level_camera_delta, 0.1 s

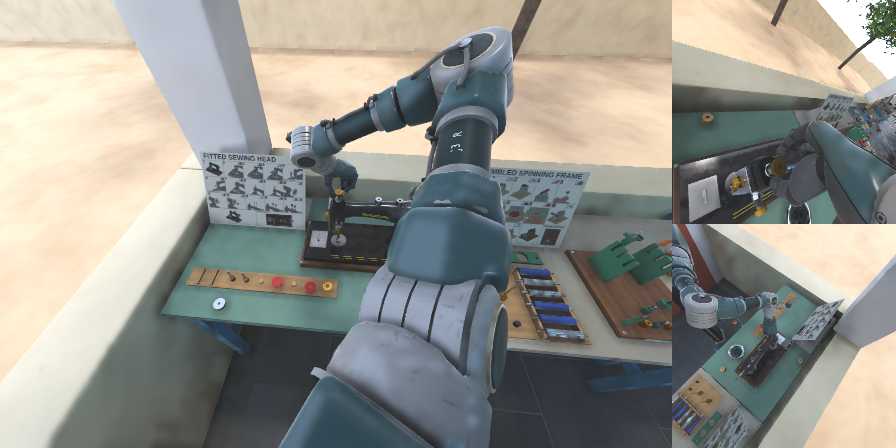R 9 490 537, 1 100 -1, 79 0 61, 32, tips 14 23 124, 23 69 125, 7 70 125, -10 41 59, -22 40 53. Base. Head -57 50. Camera 796, 0 77 64, 100 0 0

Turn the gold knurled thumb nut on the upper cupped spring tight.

R498501500501456500501t500500500i500501501m500501501r500499505l501500503 B500500500
